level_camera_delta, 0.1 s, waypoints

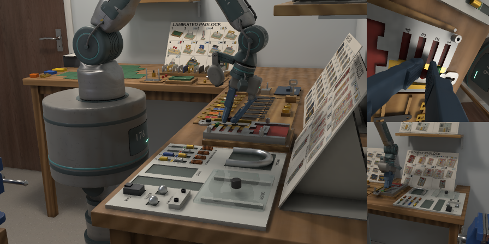R 124 364 1238, -28 96 10, -90 -30 31, 10. Base. Camera 423, -1 29 96, 100 3 0

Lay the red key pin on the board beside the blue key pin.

R490493491500489501498 B500500500
